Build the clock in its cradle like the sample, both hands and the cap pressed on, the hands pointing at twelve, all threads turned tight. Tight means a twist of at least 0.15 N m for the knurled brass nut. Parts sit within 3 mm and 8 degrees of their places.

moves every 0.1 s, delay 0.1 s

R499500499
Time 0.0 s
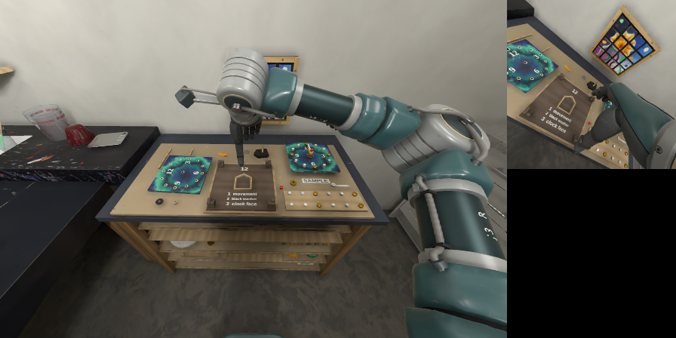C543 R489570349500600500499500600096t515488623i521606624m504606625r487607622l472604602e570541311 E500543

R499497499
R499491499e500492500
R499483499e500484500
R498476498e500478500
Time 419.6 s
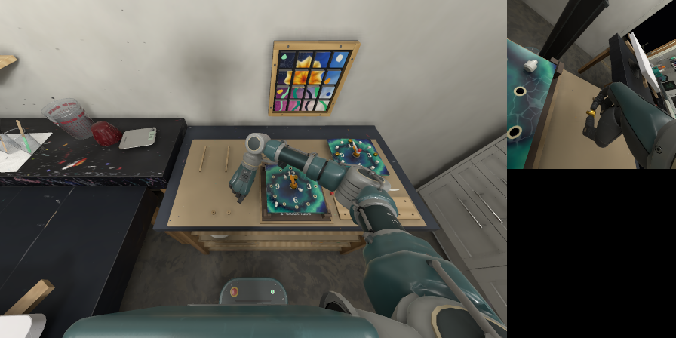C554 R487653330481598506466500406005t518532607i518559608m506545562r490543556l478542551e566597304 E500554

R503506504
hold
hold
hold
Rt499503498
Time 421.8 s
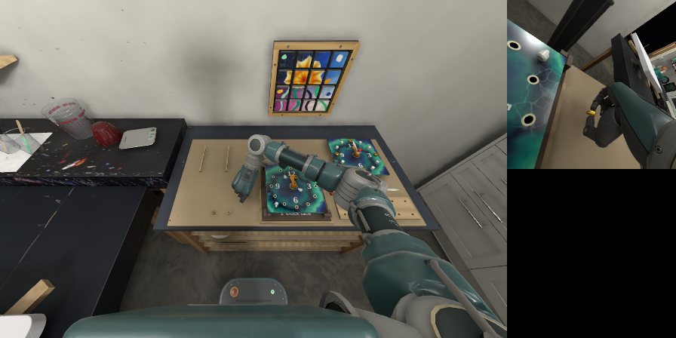C554 R488657332480598507467500406005t517532607i518559608m506545562r490543556l478542551e565599304 E500554

R500505498
R500504499
R500503500
R499503499
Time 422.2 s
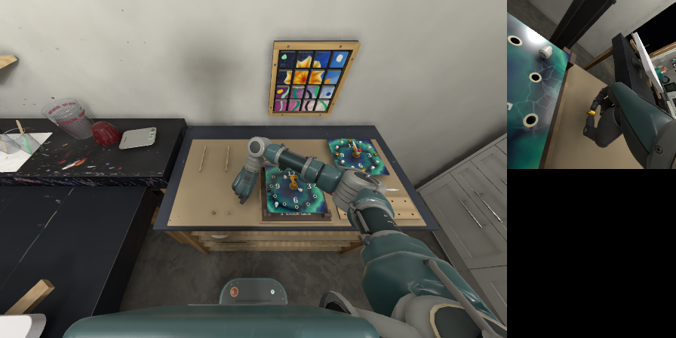C554 R488659332480598507467500406005t517532607i518559608m506545562r490543556l478542551e564600303 E500554

R499502499
R499502499
R499502499
R499502499
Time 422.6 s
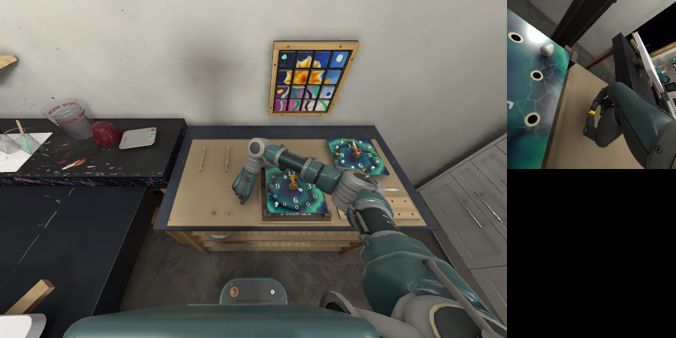C554 R488660332480598507467500406005t517532607i518559608m506545562r490543556l478542551e564600303 E500554

R499502499
hold
R499502499
R499502499
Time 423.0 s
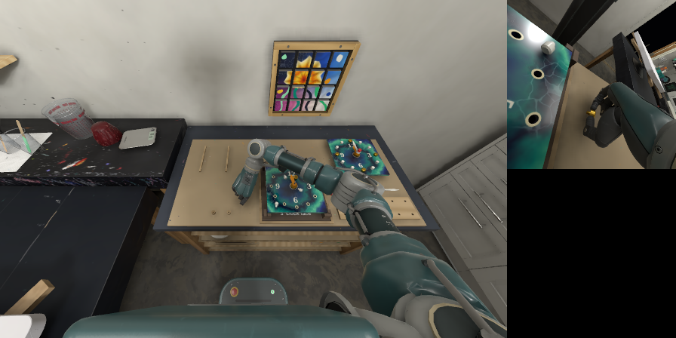C554 R488661332480598507467500406005t517532607i518559608m506545562r490543556l478542551e564600303 E500554

hold
hold
Rt500502499i501495497
R500499499t500501500i500498499
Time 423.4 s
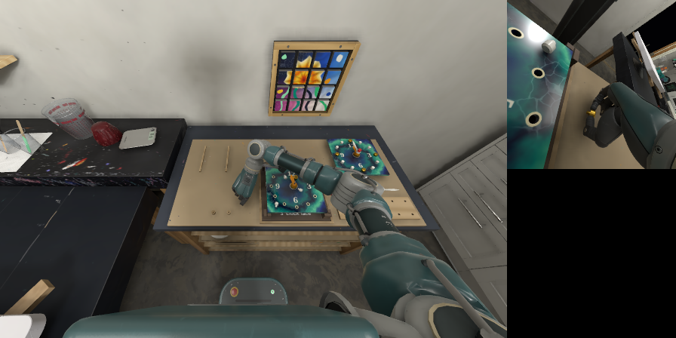C554 R488662332480598507467500406005t517532607i518559608m506545562r490543556l478542551e563601303 E500554

Rt500499500i500501500
Rt500498500i500501500
Ri500502500
Rt500497500i500502500
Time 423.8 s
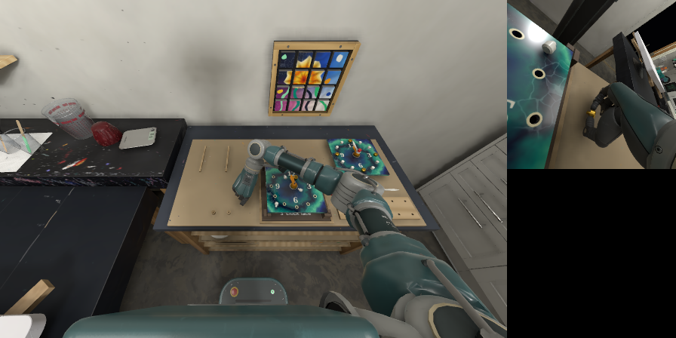C554 R488662332480598507467500406007t517531607i518561609m506545562r490543556l478542551e564601303 E500554

Rt500494501i499507500m500499502r500499501l500499501
Rt500492500i499509499m500499506r500498504l500500503
R499498499t500496500l500499504
R499495499t500499499m500500506r500497504l501498506
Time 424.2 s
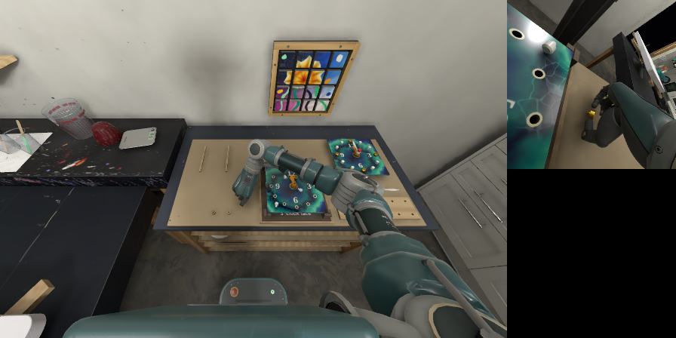C554 R488662332480598507467500406018t517523607i517569608m506544566r490541559l478542553e564601303 E500554

R499492499m500500506r500499505
R499489499m500499505l500500502
R499487499r500501503l500500502
R499487499m500500501
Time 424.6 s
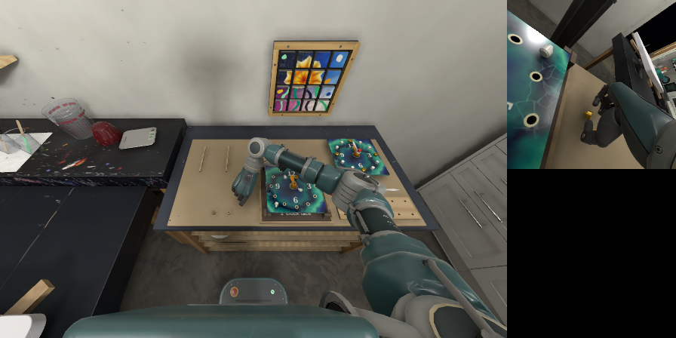C554 R488659332480598507467500406019t517523607i517571608m506544573r490540564l478540558e564600303 E500554

R499492499r500500501
Rr500500501
hold
hold
hold
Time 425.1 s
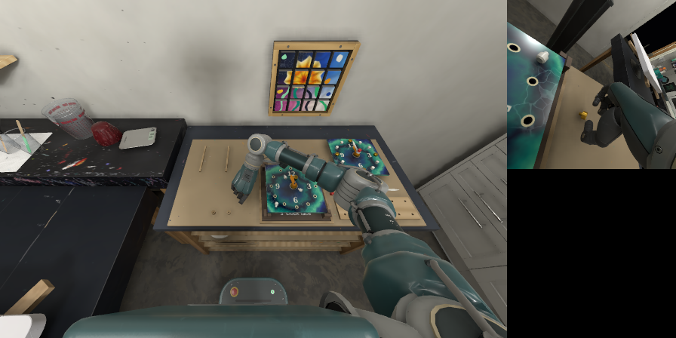C554 R488656332480598507467500406019t517523606i517571608m506544574r490540566l478540559e565599304 E500554

R499485499499503498500e503491504
R499470499498507496500
R504455499497513494500
R511451497496519493500
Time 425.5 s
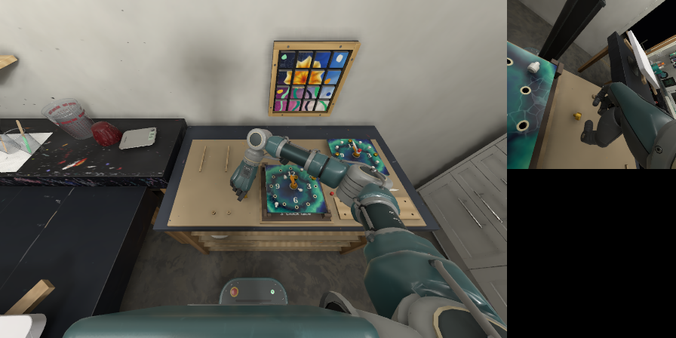C554 R488645332486599506458499409019t517523606i517571608m506544574r490540566l478540559e568594305 E500554

R525455496496529494500
R538465494495539496500e555485476
R549473493495544498500
R553476493496545498500
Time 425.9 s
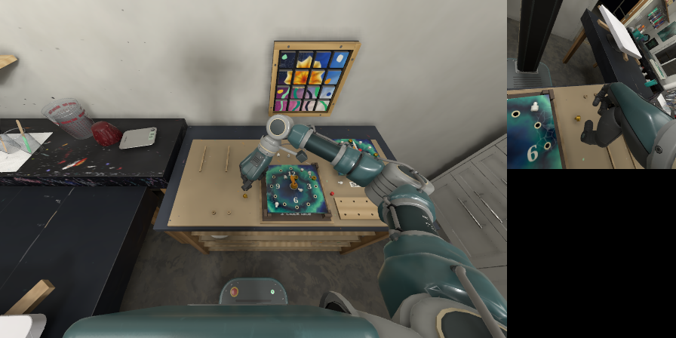C554 R503630330495600505419499441019t517523606i517571608m506544574r490540566l478540559e588587297 E500554

R553479492496545498500
R554481491495546498500
R557485488496546499500
R561490485497545499500
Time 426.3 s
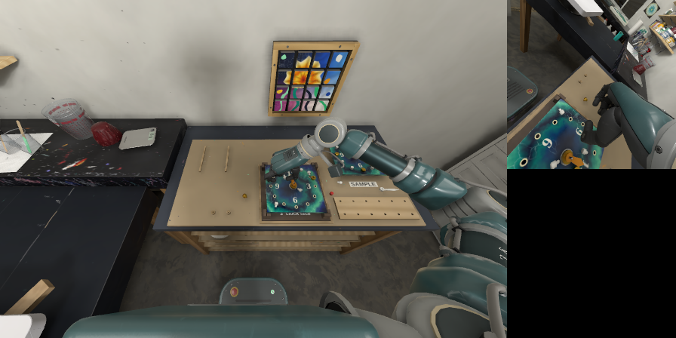C554 R526622327499600501400499502019t517523606i517571608m506544574r490540566l478540559e611578274 E500554

R564497480498544499500
R566501478499543500500
R566503477500542500500
R566504477500542499500
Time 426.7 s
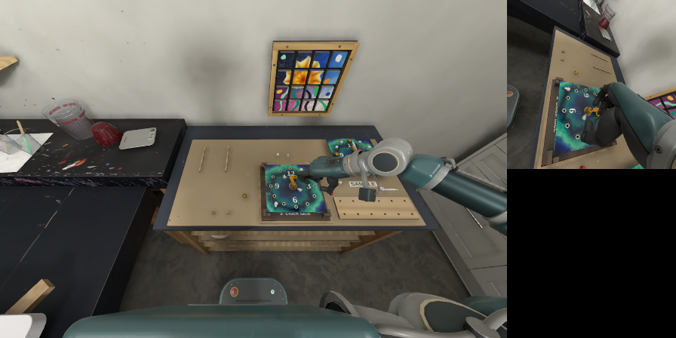C554 R553622319499600500420499560019t517523606i517571608m506544574r490540566l478540559e622558243 E500554

R565504478500542499500e497444439
R563504478500541500500
R557503481500537500500
R548503483499531500500
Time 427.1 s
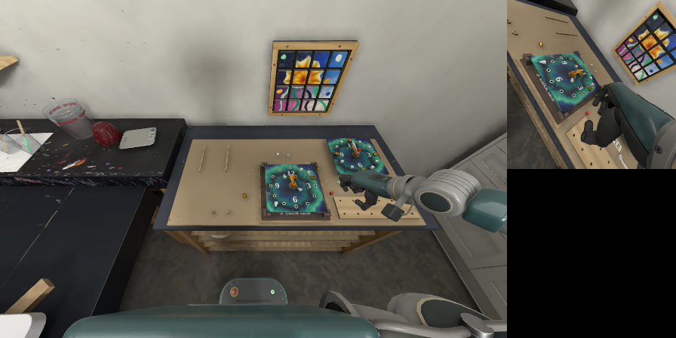C554 R579624311500600500465500594019t517523606i517571608m506544574r490540566l478540559e620537222 E500554

R537502487500524500500
R527501491500518500500
R514501495500510500500
hold
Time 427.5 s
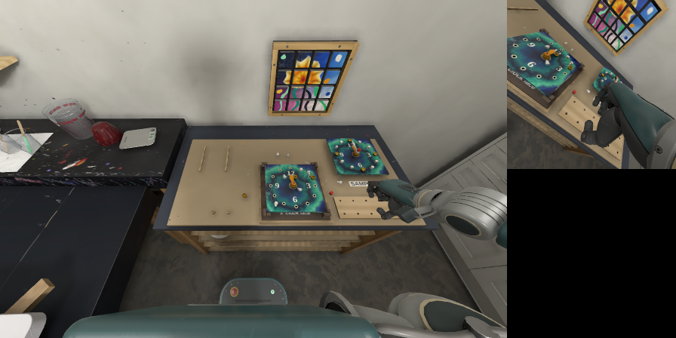C554 R592624307499600500491500600019t517523606i517571608m506544574r490540566l478540559e617534215 E500554

hold
hold
hold
hold
B497500503
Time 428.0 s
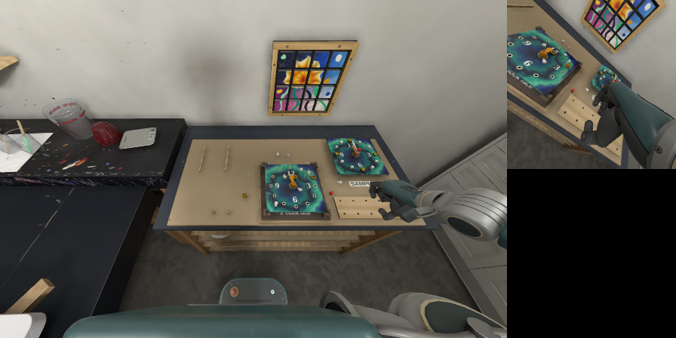C554 R592624307499600500491500600019t517523606i517571608m506544574r490540566l478540559e617534215 E500554

B489500511
B476500523
B463500534
B453500544
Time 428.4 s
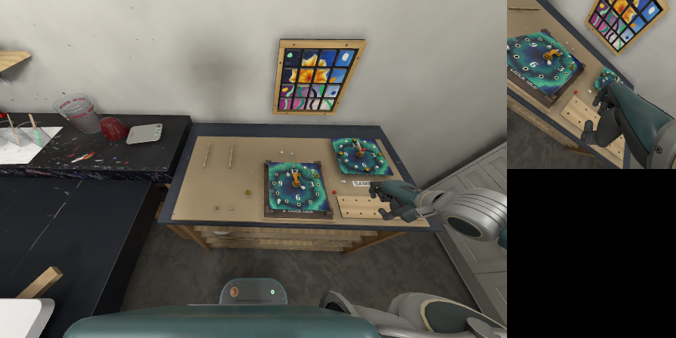C554 R591624306499600500491500600019t517523606i517571608m506544574r490540566l478540559e617534214 E500554

B446499550
B442499555
B442498555
B445499554
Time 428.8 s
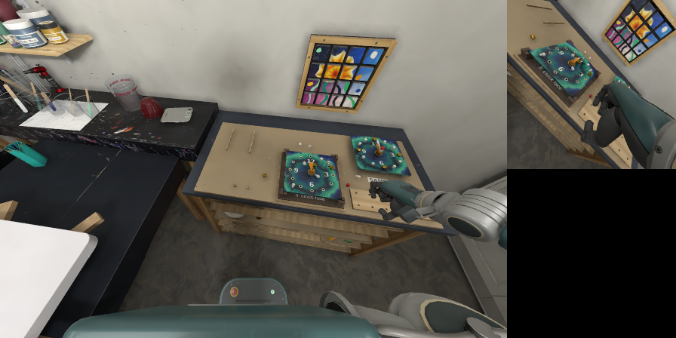C554 R592624307499600500491500600019t517523606i517571608m506544574r490540566l478540559e617534215 E500554

R499500500 B450499548
B458499540
B469499530
B481500519
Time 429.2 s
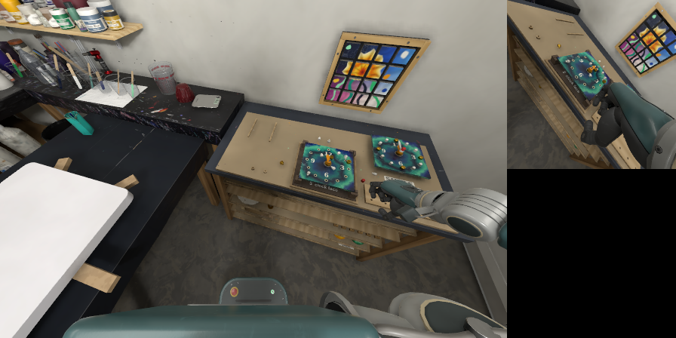C554 R592624307500600501491499600019t517523606i517571608m506544574r490540566l478540559e618534216 E500554

B493501509
B497501508
B495502517
B488504531
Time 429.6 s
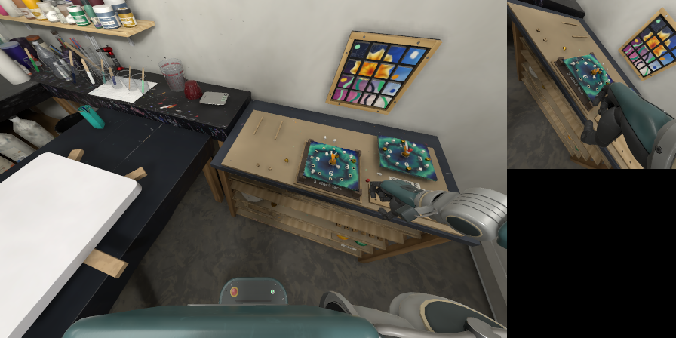C554 R592624307499600500491500600019t517523606i517571608m506544574r490540566l478540559e617534214 E500554

B482505544
B477506554
B474507564
B472508571
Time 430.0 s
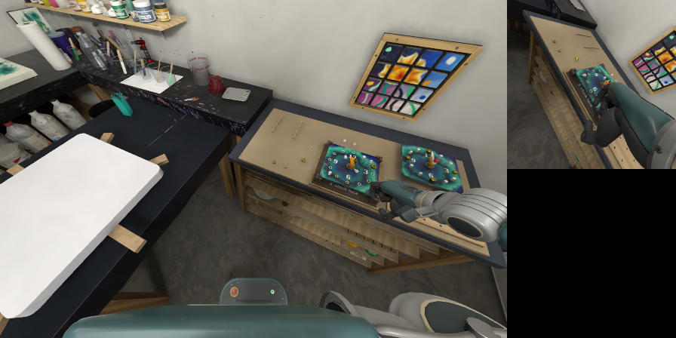C554 R592624307500600500491500600019t517523606i517571608m506544574r490540566l478540559e617534215 E500554

B470508577
B468508580
B467508582
B468508582
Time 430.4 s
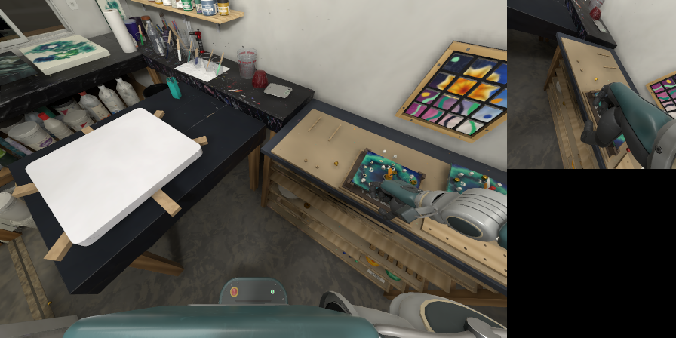C554 R592624307500600500491500600019t517523606i517571608m506544574r490540566l478540559e617534215 E500554

B469508581
B470508577
B472508572
B475507564
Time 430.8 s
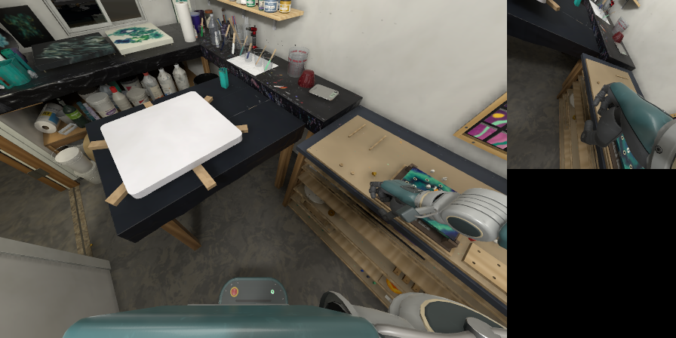C554 R592624307500600500491500600019t517523606i517571608m506544574r490540566l478540559e617534215 E500554

B478506555
B482505545
B487504534
B492503522
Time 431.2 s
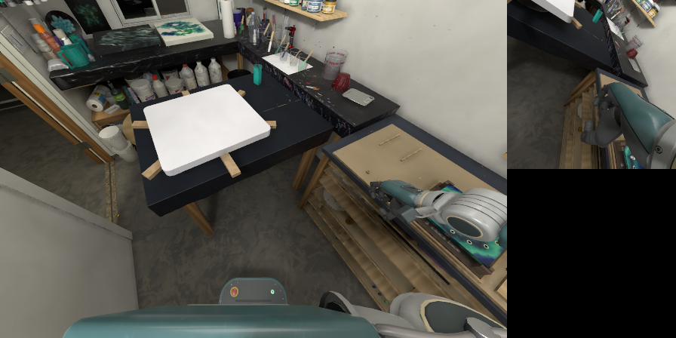C554 R592624307500600500491500600019t517523606i517571608m506544574r490540566l478540559e618534214 E500554

B496502510
B498502507
B498504513
B496507525
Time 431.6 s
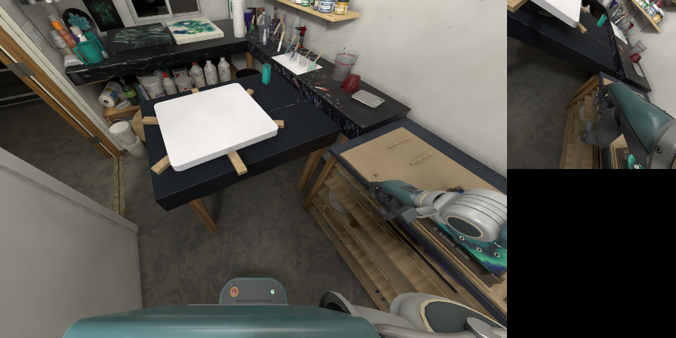C554 R592624307499600500491500600019t517523606i517571608m506544574r490540566l478540559e617534215 E500554

B494510537
B491513547
B489516557
B488518564
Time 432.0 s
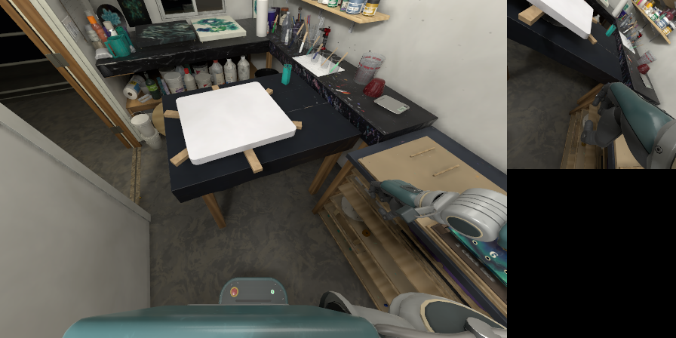C554 R591624307499600500491500600019t517523606i517571608m506544574r490540566l478540559e617534215 E500554

B487520571
B486521576
B485522581
B484523583
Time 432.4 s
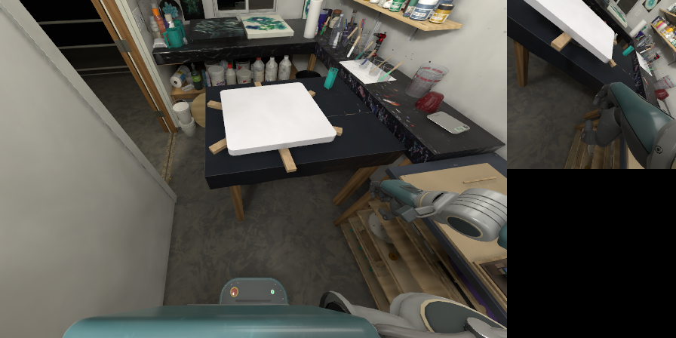C554 R592624307499600500491500600019t517523606i517571608m506544574r490540566l478540559e618534212 E500554

B484523584
B484523584
B485522582
B485521578
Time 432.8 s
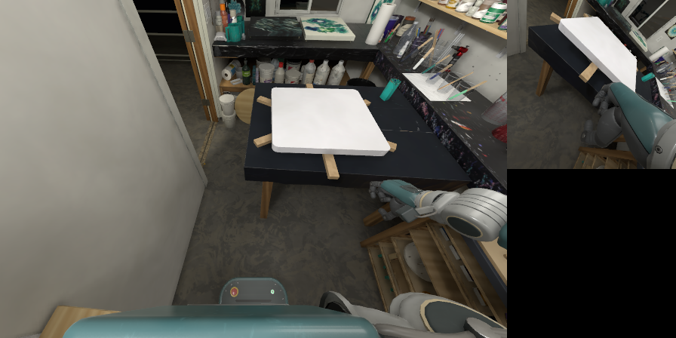C554 R592624307500600500491500600019t517523606i517571608m506544574r490540566l478540559e618534212 E500554

B486520572
B488518566
B490516558
B491514550
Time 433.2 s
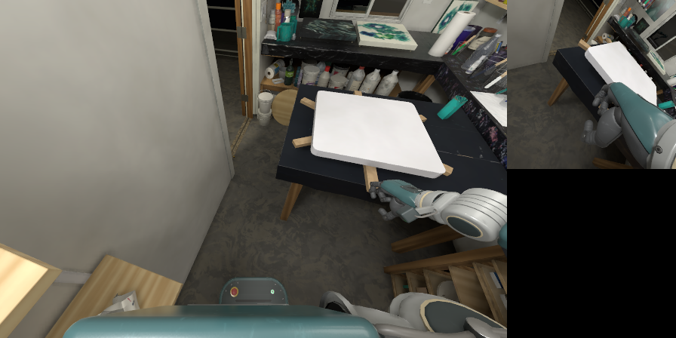C554 R592624307500600500491500600019t517523606i517571608m506544574r490540566l478540559e618534215 E500554

B493511540
B495508529
B497505517
B499503508
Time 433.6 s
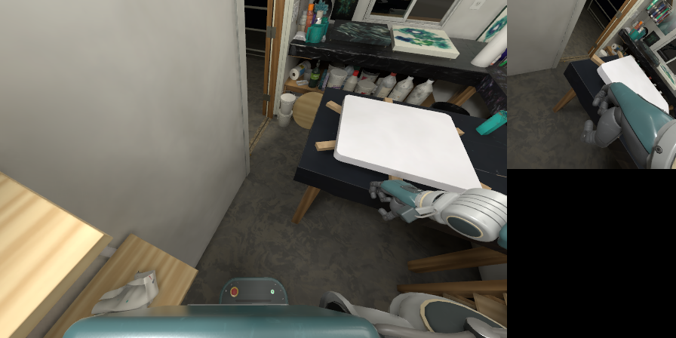C554 R592624307500600500491500600019t517523606i517571608m506544574r490540566l478540559e618534214 E500554

B501502507
B502503510
B501503511
hold
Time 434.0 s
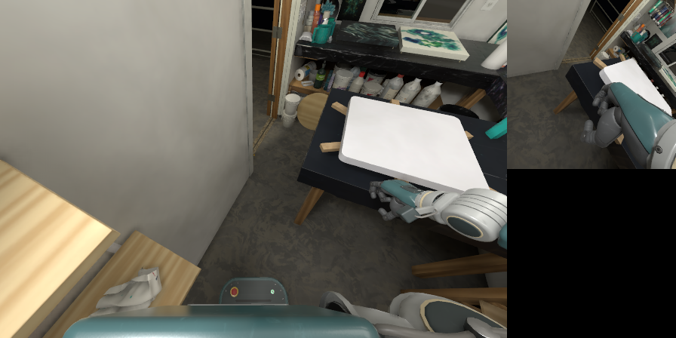C554 R592624307499600500491500600019t517523606i517571608m506544574r490540566l478540559e617534215 E500554

B500501502
B500501502
B500501504
B501502507
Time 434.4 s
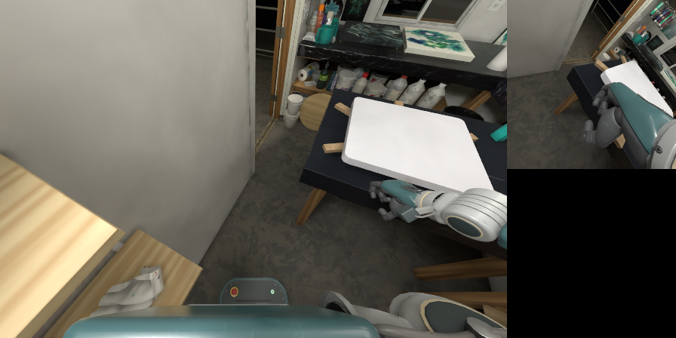C554 R592624307499600500491500600019t517523606i517571608m506544574r490540566l478540559e617534215 E500554

B501503508
B501503510
B501503511
B501504512
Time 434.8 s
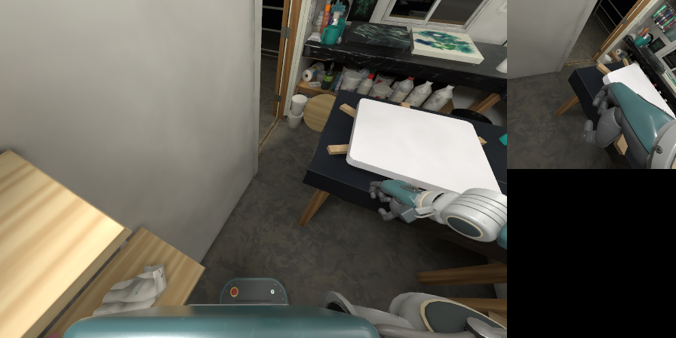C554 R592624307500600500491500600019t517523606i517571608m506544574r490540566l478540559e618534214 E500554

B502505513
B502505514
B502505516
B501505517
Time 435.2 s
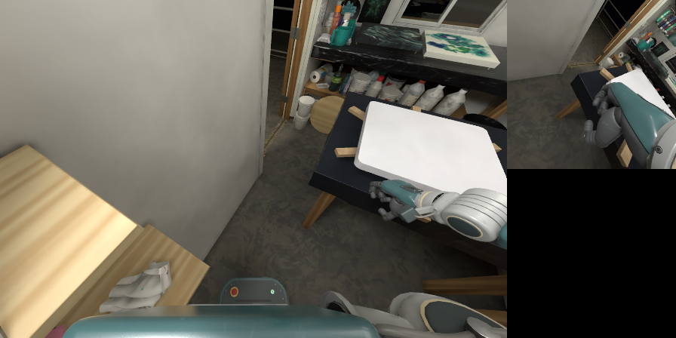C554 R592624307500600500491500600019t517523606i517571608m506544574r490540566l478540559e618534214 E500554

B501505517
B502505517
B502505518
B502506519
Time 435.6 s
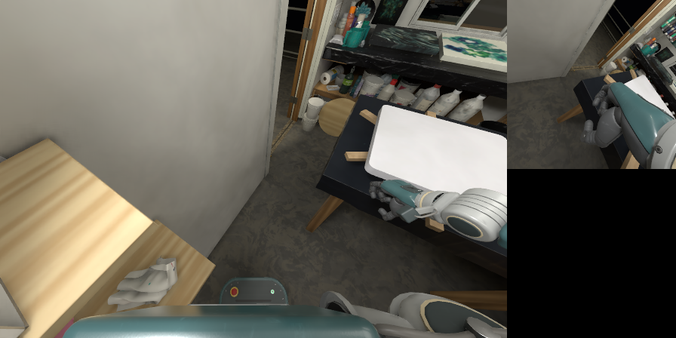C554 R592624307500600500491500600019t517523606i517571608m506544574r490540566l478540559e618534214 E500554

B502506519
B502506519
B502506518
B502506518
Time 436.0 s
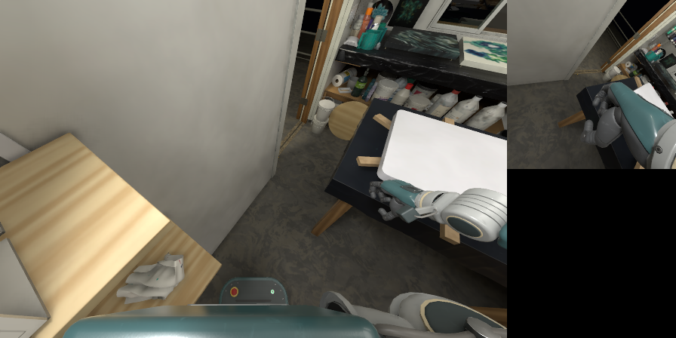C554 R592624307500600500491500600019t517523606i517571608m506544574r490540566l478540559e617534215 E500554

B502506518
B502505518
B502505517
B502505516
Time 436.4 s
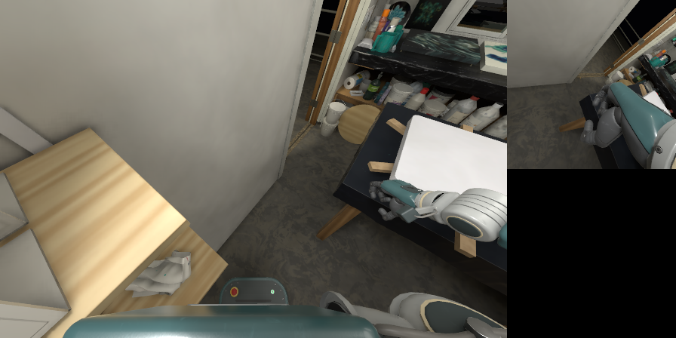C554 R592624307500600500491500600019t517523606i517571608m506544574r490540566l478540559e617534215 E500554

B501505515
B501505514
B501504513
B502504512
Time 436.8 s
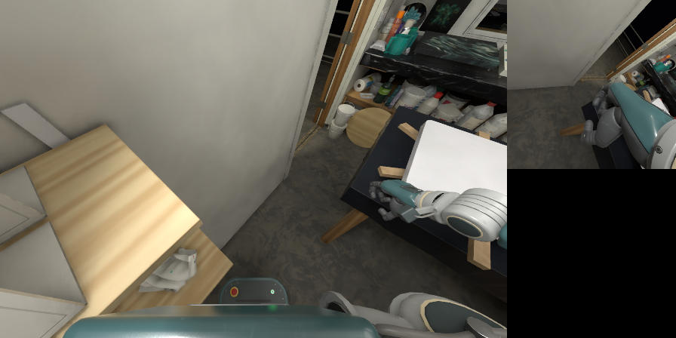C554 R592624307500600500491500600019t517523606i517571608m506544574r490540566l478540559e618534214 E500554

B501503510
B501503509
B501502507
B501502506
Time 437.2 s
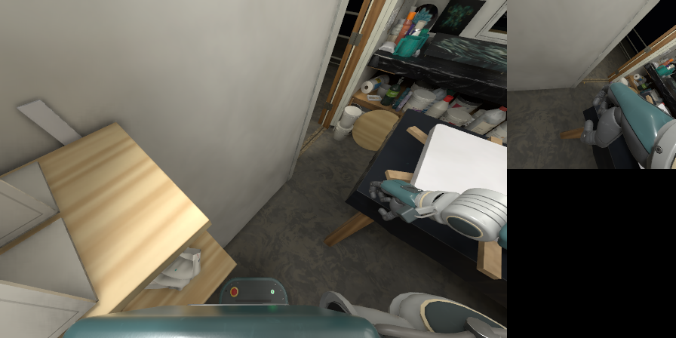C554 R592624307500600500491500600019t517523606i517571608m506544574r490540566l478540559e618534214 E500554

B500501504
B500501503
hold
hold
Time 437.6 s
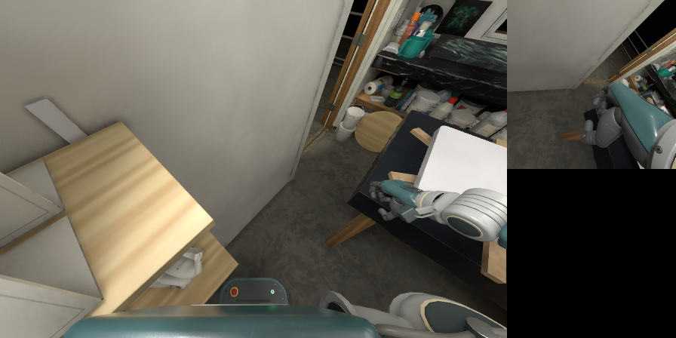C554 R592624307500600500491500600019t517523606i517571608m506544574r490540566l478540559e617534215 E500554

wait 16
B500497501
B500489503
B500478507
B500468510
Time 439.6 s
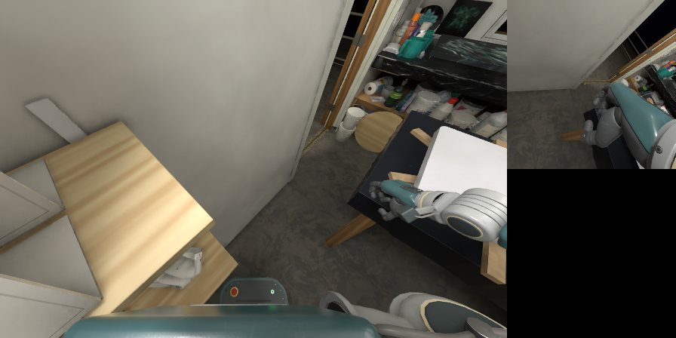C554 R592624307500600500491500600019t517523606i517571608m506544574r490540566l478540559e620534215 E500554

B500462512
B500462511
B500469510
B500479507
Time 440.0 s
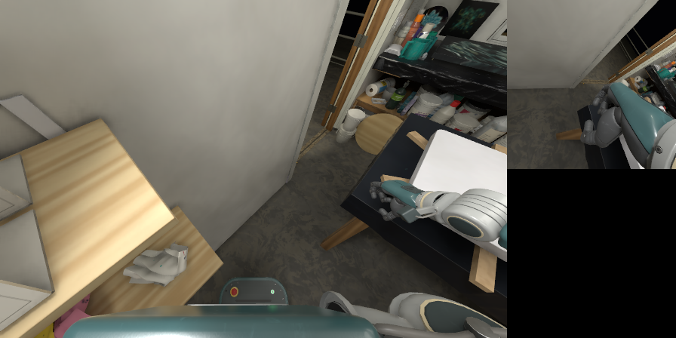C554 R592625307499600500491500600019t517523606i517571608m506544574r490540566l478540559e618534215 E500554

hold
hold
hold
hold
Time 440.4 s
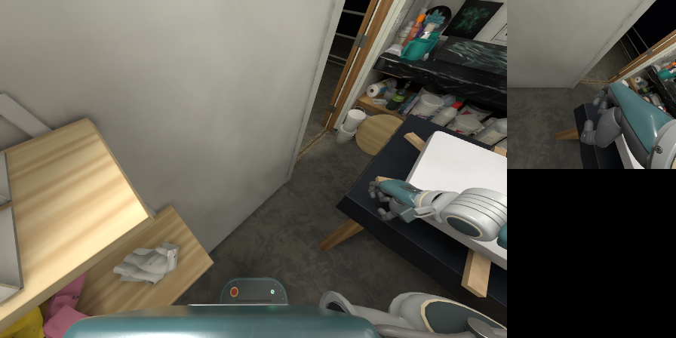C554 R591624307500600500491500600019t517523606i517571608m506544574r490540566l478540559e616534215 E500554

hold
hold
hold
hold
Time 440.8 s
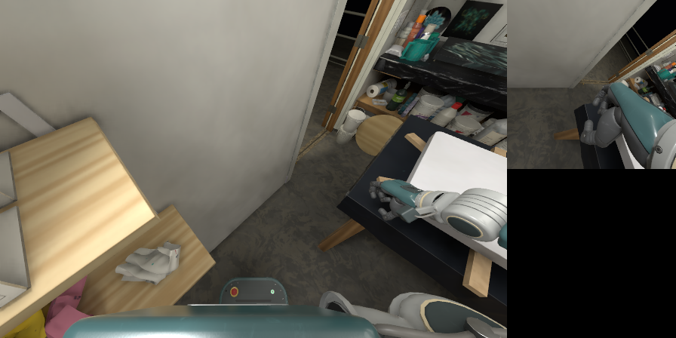C554 R592624307499600500491500600019t517523606i517571608m506544574r490540566l478540559e617534215 E500554

hold
R499500500
R503502499500501500500
R509505499500502501500
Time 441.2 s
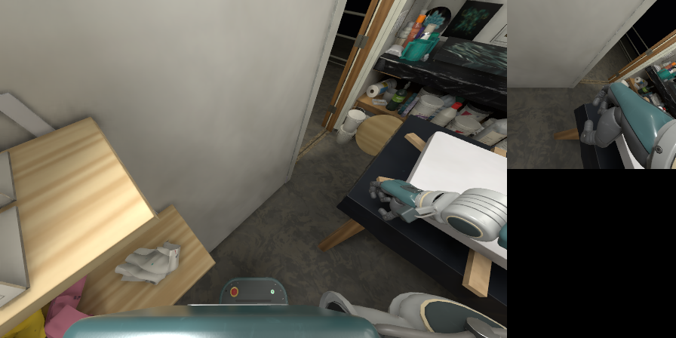C554 R592625307499600500491500600019t517523606i517571608m506544574r490540566l478540559e617534215 E500554

R516508498501504501500e499492503
R524510497502505501500e498488506
R531512495502506501500e497486509
R539514492502506501500e497485510
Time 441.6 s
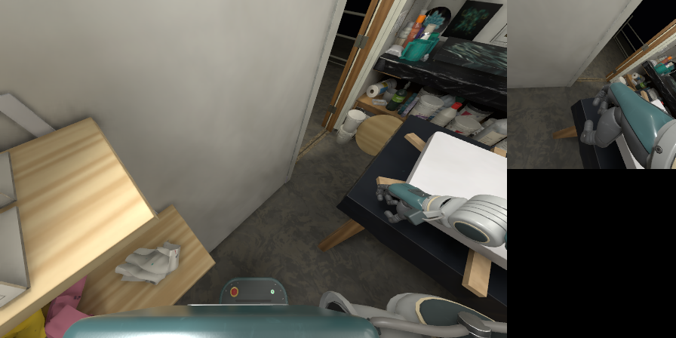C554 R602629306498600502498498600019t517523606i517571608m506544574r490540566l478540559e617530217 E500554

R545514488502506501500
R550511484502506500500
R553508480502505499500e497483518
R554504477502503498500e497484520
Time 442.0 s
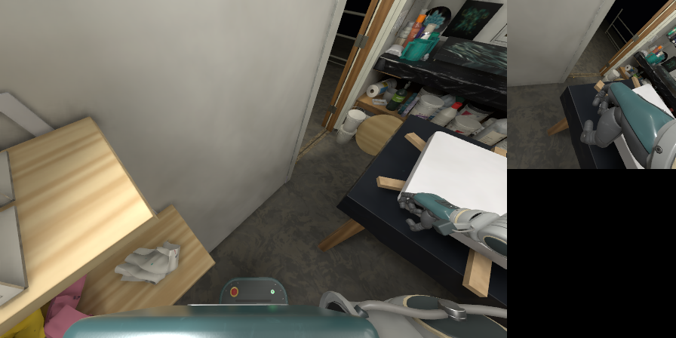C554 R619633301497600505505495600019t517523606i517571608m506544574r490540566l478540559e615524220 E500554

R554500474502502498500e497485523
R552494473501500497500e497486525
R547489473500498497500e497488526
R541484475499496498500e497491527
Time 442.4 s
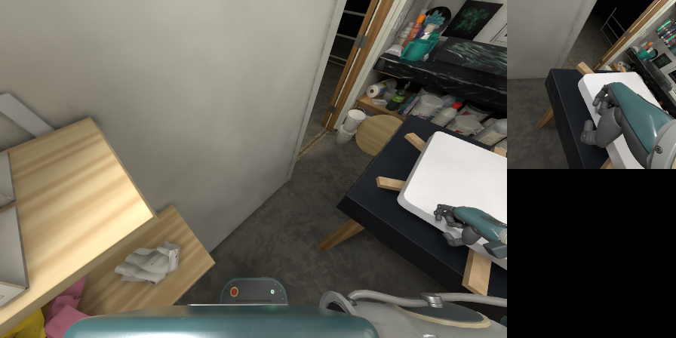C554 R644632289501600507506493600019t517523606i517571608m506544574r490540566l478540559e613516231 E500554

R535482477499495499500e497494528
R530480480498494499500e497496526
R524480483497493499500e498499524
R517481487497493500500e499500521
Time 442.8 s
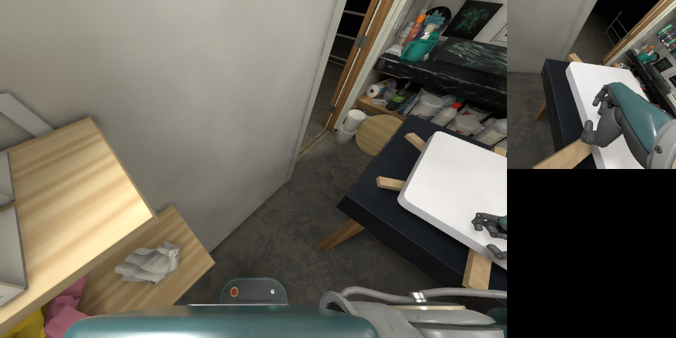C554 R658624280501600504498496600019t517523606i517571608m506544574r490540566l478540559e611513242 E500554

R512484490497495501500e500502518
R508487493497496501500e500503514
R505491495498497501500e501504509
R502495497499498500500e502504505
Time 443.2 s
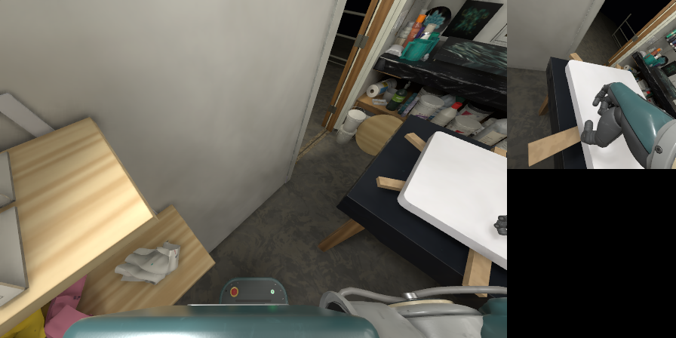C554 R662619277500600500491500600019t517523606i517571608m506544574r490540566l478540559e610512247 E500554

hold
hold
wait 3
B504497504
B513489512
